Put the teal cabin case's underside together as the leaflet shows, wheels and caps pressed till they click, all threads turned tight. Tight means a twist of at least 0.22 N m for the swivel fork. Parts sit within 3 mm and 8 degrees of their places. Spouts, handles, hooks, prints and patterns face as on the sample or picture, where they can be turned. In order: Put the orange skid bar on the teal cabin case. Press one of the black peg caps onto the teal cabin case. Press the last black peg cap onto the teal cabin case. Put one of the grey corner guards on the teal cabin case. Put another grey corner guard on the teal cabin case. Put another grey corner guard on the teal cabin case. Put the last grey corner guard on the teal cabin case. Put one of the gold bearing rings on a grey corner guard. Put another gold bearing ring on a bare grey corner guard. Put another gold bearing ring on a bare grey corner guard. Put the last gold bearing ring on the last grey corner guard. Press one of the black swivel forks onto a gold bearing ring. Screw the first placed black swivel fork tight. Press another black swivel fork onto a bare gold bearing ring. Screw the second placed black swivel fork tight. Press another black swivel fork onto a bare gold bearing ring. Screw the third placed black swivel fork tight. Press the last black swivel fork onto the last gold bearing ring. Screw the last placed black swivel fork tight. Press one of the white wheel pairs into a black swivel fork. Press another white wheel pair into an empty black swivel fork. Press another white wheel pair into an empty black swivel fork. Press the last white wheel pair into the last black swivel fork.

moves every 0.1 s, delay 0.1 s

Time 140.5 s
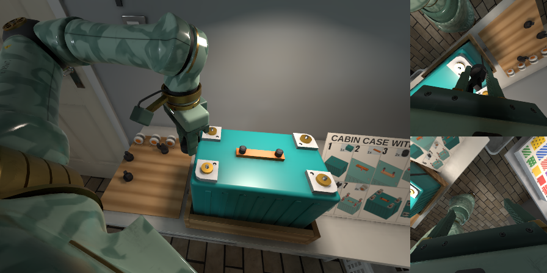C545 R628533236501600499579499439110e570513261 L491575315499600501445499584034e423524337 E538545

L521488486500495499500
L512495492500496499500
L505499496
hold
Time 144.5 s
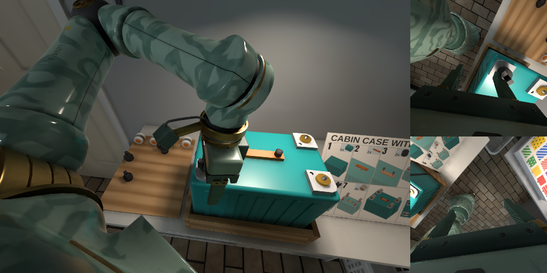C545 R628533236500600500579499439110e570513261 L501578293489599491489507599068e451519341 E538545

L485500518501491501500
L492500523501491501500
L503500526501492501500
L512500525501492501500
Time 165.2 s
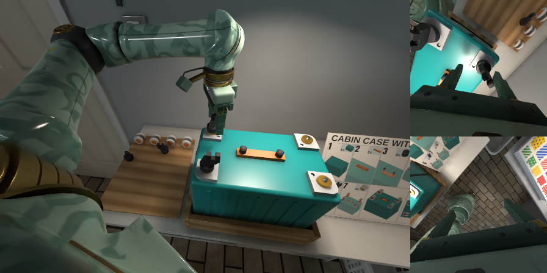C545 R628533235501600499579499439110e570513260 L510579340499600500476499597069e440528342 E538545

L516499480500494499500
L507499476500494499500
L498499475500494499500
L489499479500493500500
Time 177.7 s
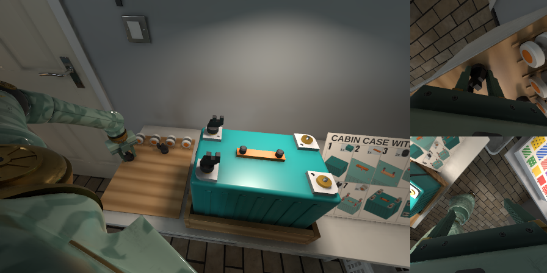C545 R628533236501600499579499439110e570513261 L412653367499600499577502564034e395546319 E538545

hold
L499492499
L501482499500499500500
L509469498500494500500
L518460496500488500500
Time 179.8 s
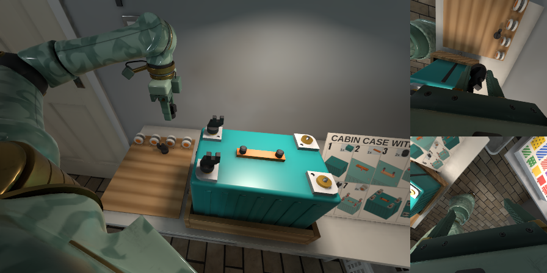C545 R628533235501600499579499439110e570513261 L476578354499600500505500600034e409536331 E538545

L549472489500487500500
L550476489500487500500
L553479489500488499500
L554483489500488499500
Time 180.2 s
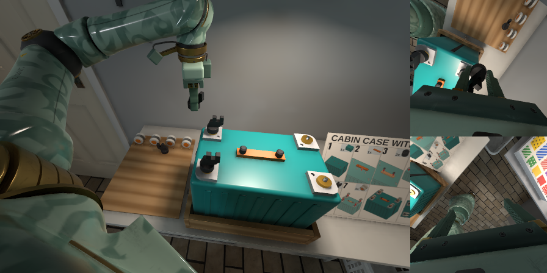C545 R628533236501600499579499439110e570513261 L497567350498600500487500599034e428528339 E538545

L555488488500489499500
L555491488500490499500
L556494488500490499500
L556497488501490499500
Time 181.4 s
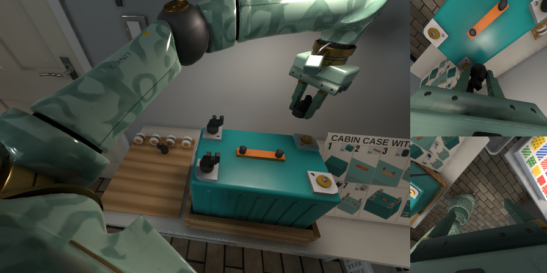C545 R628533236501600499579499439110e570513261 L566566335498600500447499584034e495520327 E538545

L528508495500493499500
L515506498500495499500
L505504500500497499500
hold
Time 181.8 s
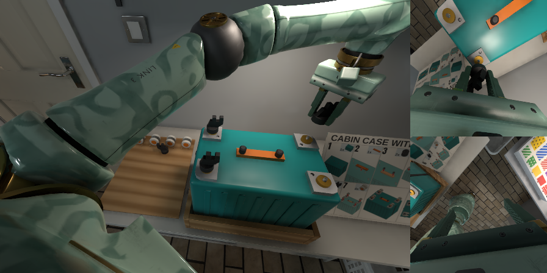C545 R628533236501600499579499439110e570513261 L574569334499600500440499580034e504522321 E538545

hold
hold
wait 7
L499506499
L499514499
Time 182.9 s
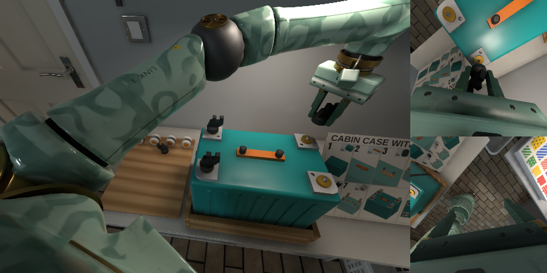C545 R628533236500600500579499439110e570513261 L574569334499600500440499580034e503523321 E538545

L499526500
L499532500500499500500
L499527500
L500518499
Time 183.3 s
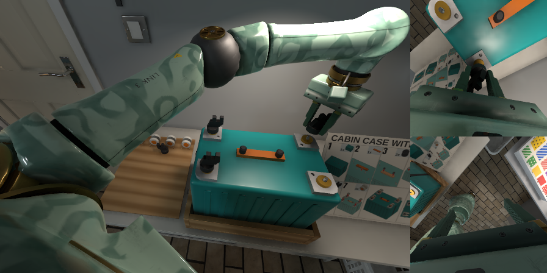C545 R628533235500600499579499439110e570513260 L574581334498600500439499579034e502529323 E538545

L500510499
L500507499
hold
L500501500
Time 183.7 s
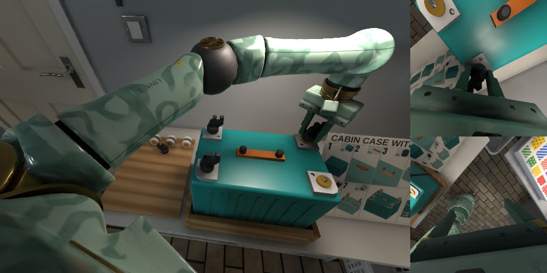C545 R628533236501600500579499439110e570513261 L574585334499600500439499579034e503531324 E538545

hold
hold
L500500500500523500500
L500499500500546500500
L500499499500557499500
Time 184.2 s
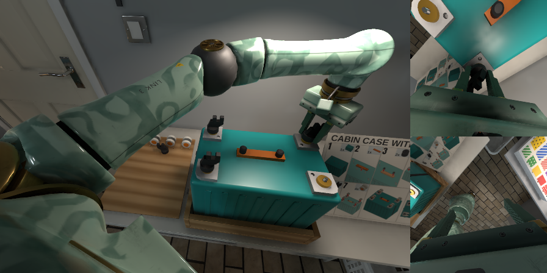C545 R628533236500600500579499439110e570513261 L574585333498600500467499594034e503532324 E538545

L500499499500553499535
L500499499500535500500
L500499500
L500499500500502500500
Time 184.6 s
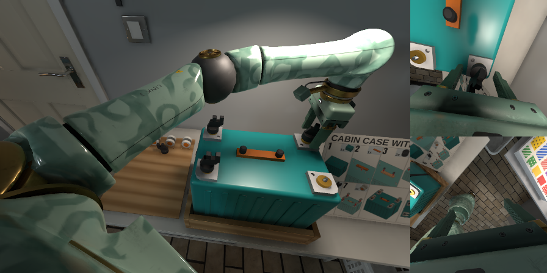C545 R628533236501600500579499439110e570513261 L574585333498600501517500599069e503535324 E538545

L500498499
L502493496501500498500
L505487492502499496500
L509486488502498495500
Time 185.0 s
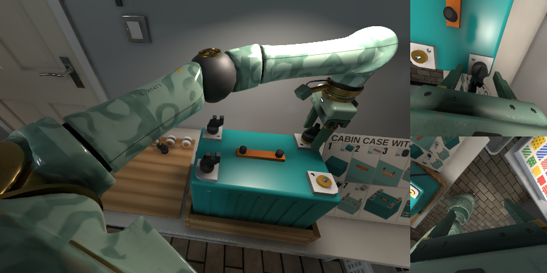C545 R628533236500600499579499439110e570513260 L575582332501600502517498599069e502534324 E538545

L512489483502497496500
L512494479501496498500
L508497475500495499500
L499499475500495499500
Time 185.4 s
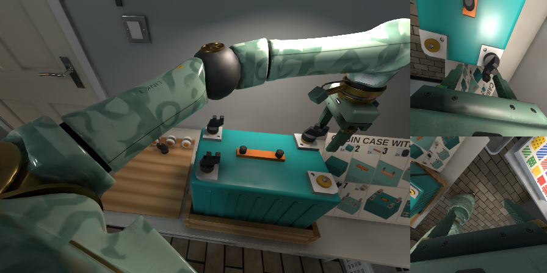C545 R628533236500600499579499439110e570513261 L579579324505600504511496599069e504532322 E538545

L491499477500496500500
L483499483499496500500
L478499488499496500500
L476499498500496500500
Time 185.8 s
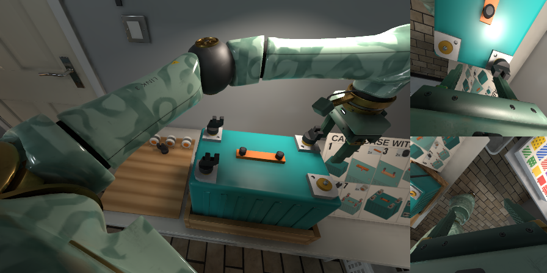C545 R628533235500600499579499439110e570513260 L574579317506600504505495600069e499530326 E538545

L476499508500495500500
L482499518499495500500
L490500524499495500500
L501500526499496501500
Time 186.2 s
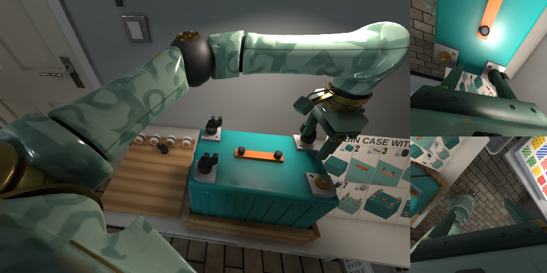C545 R628533236500600500579499439110e570513261 L567579323506600504499496600069e492530331 E538545

L510500525500496501500
L519500520500495500500
L525500512500495499500
L527499500500496499500
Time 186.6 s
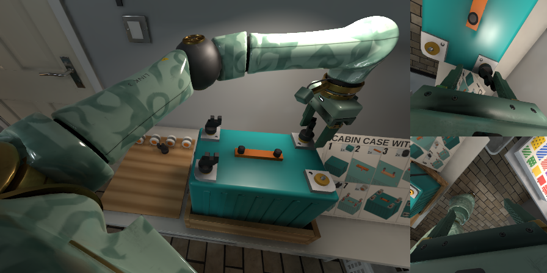C545 R628533235501600499579499439110e570513260 L574579331505600503492497600069e499531327 E538545

L525499491501496500500
L520499482501496500500
L513499477500496499500
L504499474500496499500
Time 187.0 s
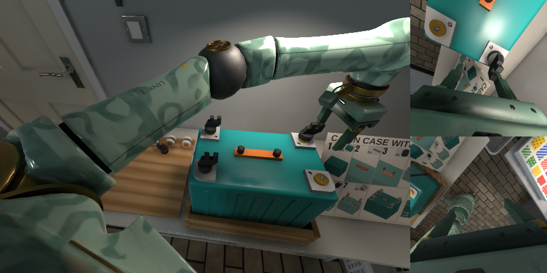C545 R628533236501600499579499439110e570513261 L582579325505600504486497599069e507531319 E538545

L494499475500496499500
L485499481500496500500
L478499488500496500500
L476499498499496500500
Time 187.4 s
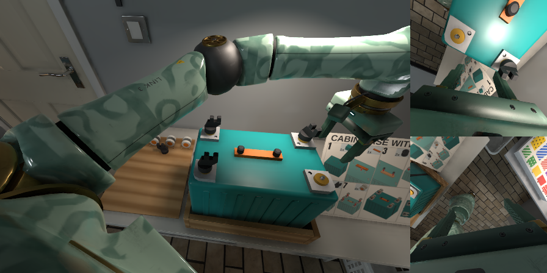C545 R628533236500600500579499439110e570513261 L577579317505600505480496598069e502529324 E538545

L476499507499496500500
L481499516499496500500
L489500522500495500500
L499500525500495500500
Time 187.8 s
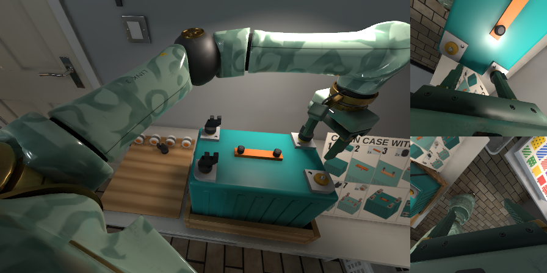C545 R629533236501600500579499439110e570513261 L570579322506600504474498597069e495528330 E538545

L508500527500496501500
L517500522500496501500
L523499514500496500500
L526499503501496499500
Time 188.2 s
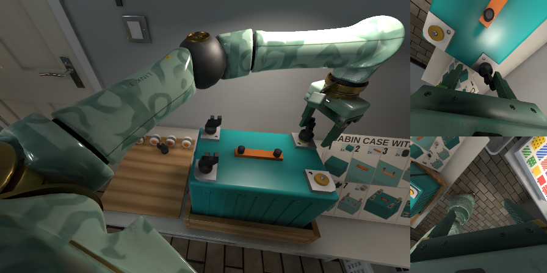C545 R628533236501600499579499439110e570513260 L575579331504600503468498595069e501530325 E538545

L526499494501496499500
L522499484500496499500
L516499478500496499500
L506499475500496499500
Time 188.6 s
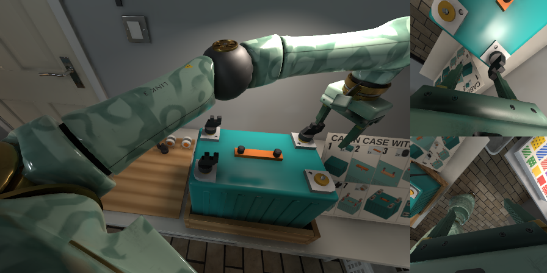C545 R628533235501600499579499439110e570513260 L584579326505600504462498593069e509530317 E538545

L497499475500496499500
L487499479500496500500
L480499486500496500500
L476499495499496500500
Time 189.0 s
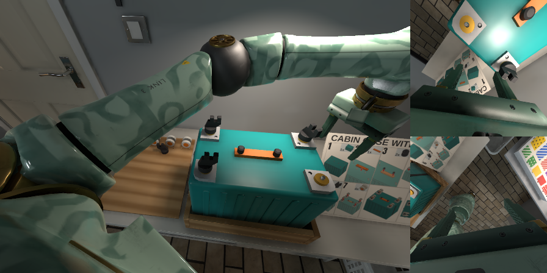C545 R628533236500600499579499439110e570513261 L581579318505600505458498591069e507529319 E538545

L476499505499496500500
L480499515500495500500
L486499522500495500500
L495499526500496500500
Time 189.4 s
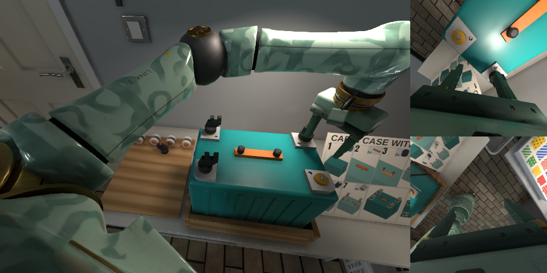C545 R628533236500600500579499439110e570513261 L573579321506600504452499588069e498527327 E538545

L504500528500496500500
L514500523500496500500
L521499517500496500500
L523499509500496500500
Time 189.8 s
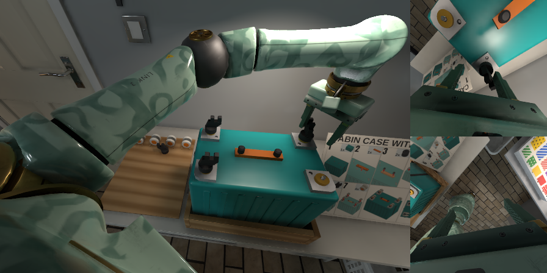C545 R628533236501600499579499439110e570513260 L577579332505600503446500584069e502529324 E538545

L520500501500496500500
L514500497
L507500497
L491504500500500501500
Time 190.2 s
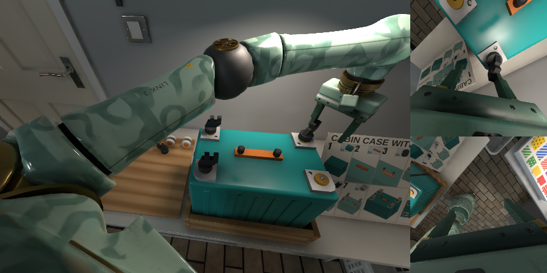C545 R628533236501600499579499439110e570513261 L582579332505600503443500582069e509530317 E538545

L477510504499500503500
L475515505498500504500
L482516503497500504500
L492511500
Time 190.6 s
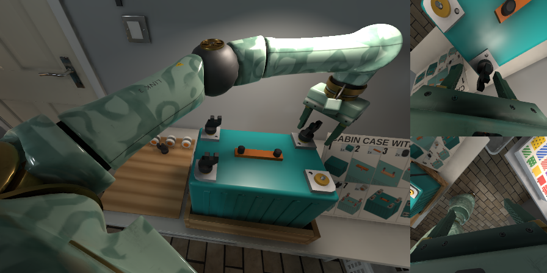C545 R629533235501600499579499439110e570513260 L575583333501600502443499582069e503531323 E538545

hold
L499500500
L499499500500500500460
L499500500500500500460
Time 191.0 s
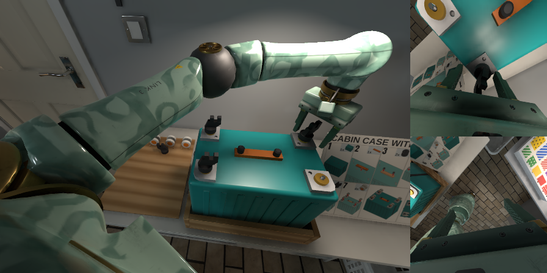C545 R628533236500600500579499439110e570513261 L574586333499600501443499582066e502533324 E538545

L500499499500500500460
L500499499500500500490
L500499499500500500490
L500499499500500500490
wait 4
L500499499500515500500
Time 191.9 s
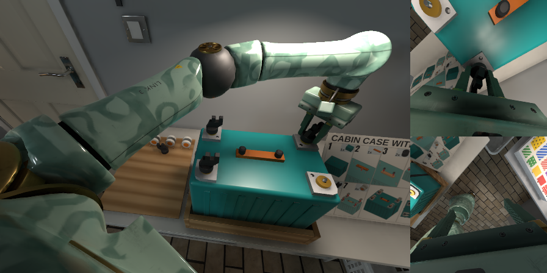C545 R628533236501600499579499439110e570513260 L573586333499600500443499582034e502533324 E538545

L500500498500530500500e500502500
L500499498500534500500
L500499498500530500500
L500499499500523500500
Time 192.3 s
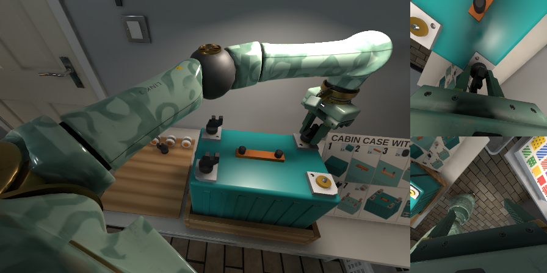C545 R628533235500600499579499439110e570513260 L573585333499600500476499597034e502533324 E538545

L500499499500517500500
hold
hold
L500499499500502500500
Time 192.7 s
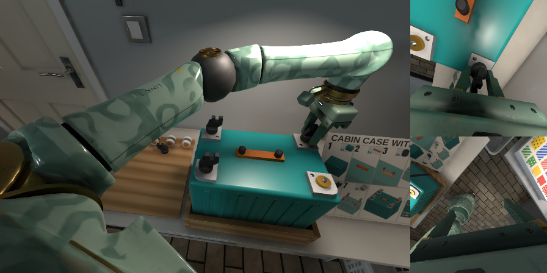C545 R628533235501600499579499439110e570513260 L574585333499600501495499600034e502535324 E538545

hold
hold
L500499499500502499514
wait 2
L499500500
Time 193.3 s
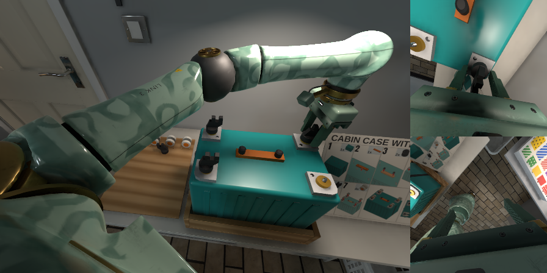C545 R628533235500600500579499439110e570513261 L574585333499600500496499600048e502535324 E538545

hold
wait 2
L500492500
L499483500
L498468501
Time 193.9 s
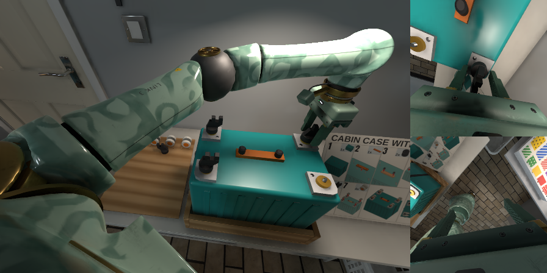C545 R628533235500600499579499439110e570513260 L574584333499600500496500600048e502534324 E538545

L494460504500499500500
L481471515500496500500
L466490527500495501500
L456506534500494501500
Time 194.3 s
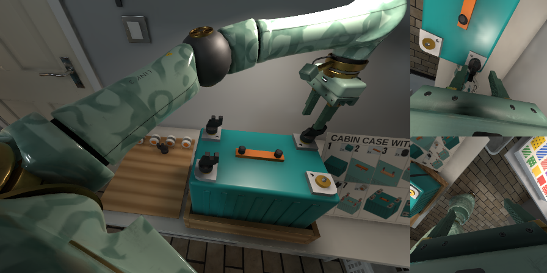C545 R628533236500600500579499439110e570513261 L569572338500600501493499600048e499527326 E538545

L455512534500495500500
L456516531500495500500
L457517529500496500500
L455518529500496501500
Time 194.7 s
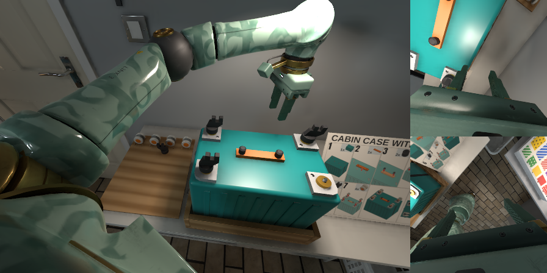C545 R628533235500600500579499439110e570513261 L548578353500600501485499599048e478531338 E538545

L454519528500496501500
L454520526500495500500
L454520524500495500500
L453520521500495500500
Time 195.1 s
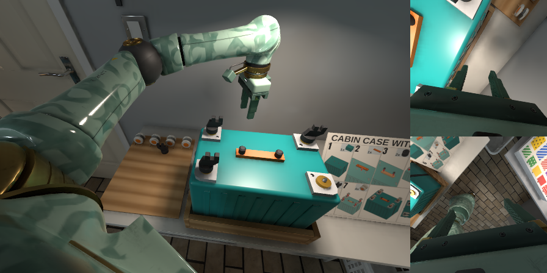C545 R628533235500600500579499439110e570513260 L531585362499600501479499598048e464535342 E538545

L453522519500495501500
L453524516500495501500
L453526514500495500500
L453528511500496500500
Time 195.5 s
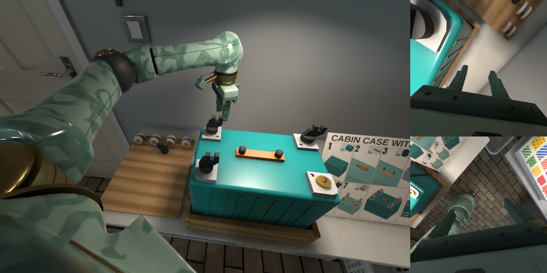C545 R628533235500600500579499439110e570513260 L509596371499600500472499596048e443542343 E538545

L453529508500496500500
L453530506500495500500
L454531505500495500500
L454532505500495501500
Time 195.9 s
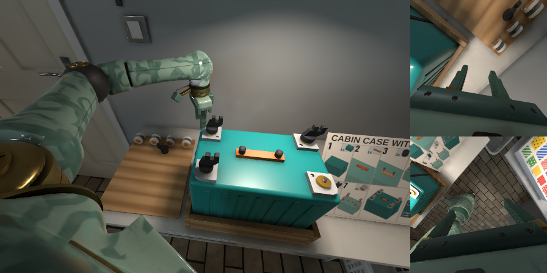C545 R628533235500600500579499439110e570513260 L490609374499600500465499594048e427548339 E538545

L455531504500495501500
L453531504500495500500
L453530504500495500500
L452530504500494500500
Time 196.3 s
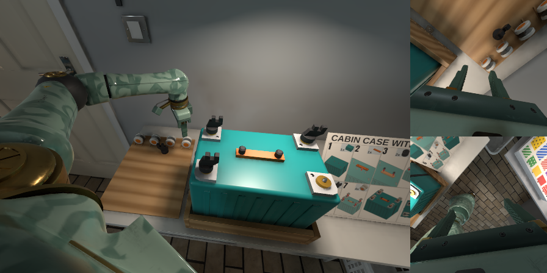C545 R628533235500600500579499439110e570513260 L470622376498600500459499591048e415550334 E538545

L454530505500494500500
L459528505500494500500
L466524504500495500500
L478518502500496500500
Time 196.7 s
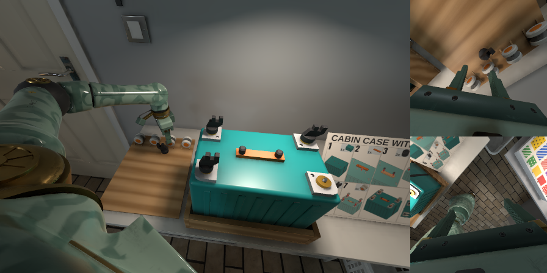C545 R628533235500600500579499439110e570513260 L453634378499600499452500588048e408551329 E538545

L489511501500497500500
L497505500
hold
hold
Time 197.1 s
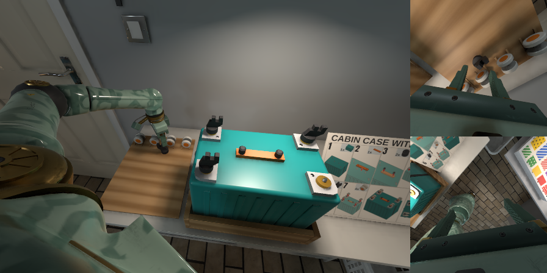C545 R628533235501600500579499439110e570513260 L450637378499600499449500586048e407552329 E538545

L500499500
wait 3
L500505500
L500511500
L500520499
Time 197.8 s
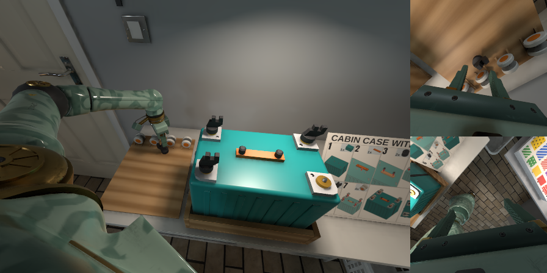C545 R628533235501600500579499439110e570513261 L450640378499600499450500586048e408553329 E538545

L499526499
L499528499e510509504
L499526500
L501518500501500500500
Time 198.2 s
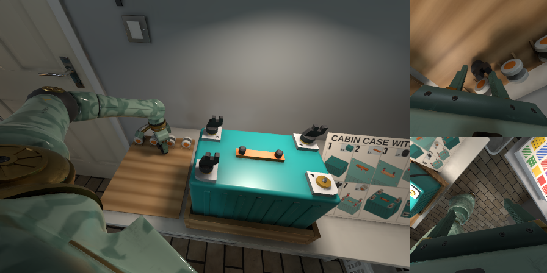C545 R628533236501600500579499439110e570513260 L450649378499600499450500586048e411556330 E538545

L500510499
L500503500
hold
hold
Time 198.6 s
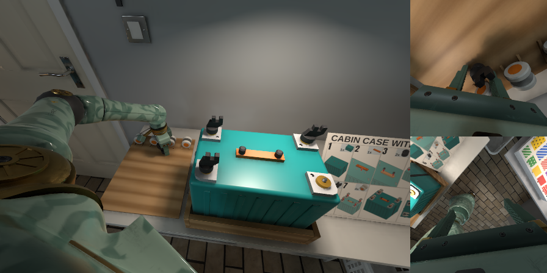C545 R629533236501600499579499439110e570513261 L450654378498600500450500586048e413559331 E538545

L500499499500500500460
L500499499500500500460
L500500499500500500465
L500500500
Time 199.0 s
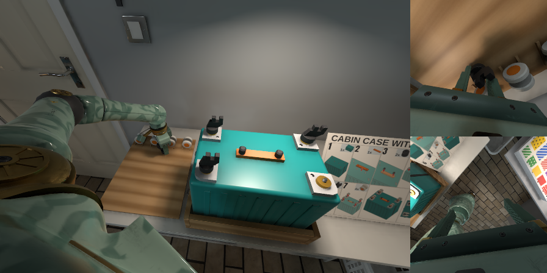C545 R629533236501600500579499439110e570513261 L450654378498600500450499586034e413559331 E538545

hold
hold
L500492500
L501484499500501500500
L502472496500507500500
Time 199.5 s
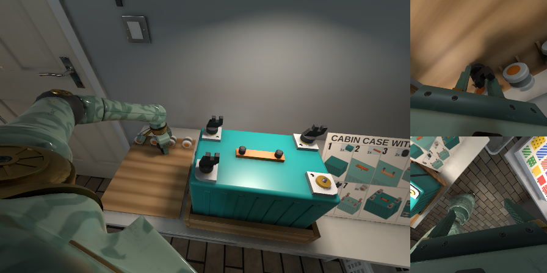C545 R629533236501600499579499439110e570513260 L450652378498600500450499586034e412557331 E538545

L505464492500515500500
L508460487500519500500
L511461482499519500500
L513462479499519500500
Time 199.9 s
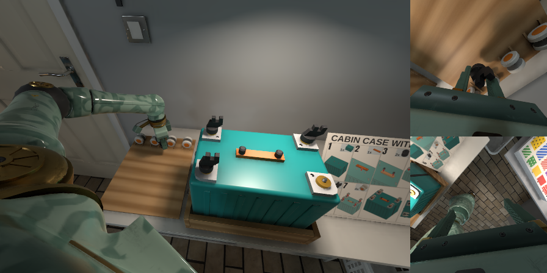C545 R629533236501600499579499439110e570513261 L453637374498600500468499595034e406551328 E538545

L514463478499520500500
L514463477500520500500
L516462476500519500500
L517462475499519500500
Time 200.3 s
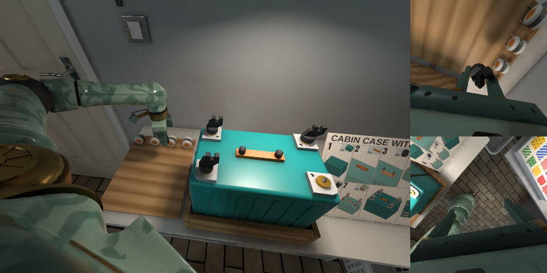C545 R629533236501600499579499439110e570513261 L459622365498600501496499600034e402546326 E538545

L517462476499520500500
L518460476499520500500
L518460477499520500500
L519459477499520500500
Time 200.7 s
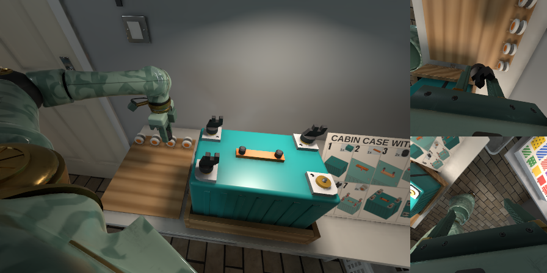C545 R629533236501600499579499439110e570513261 L465608357499600501520499598034e401544325 E538545

L520460477499519500500
L521460478499519500500
L523460478499520500500
L524462479500520500500e520488514
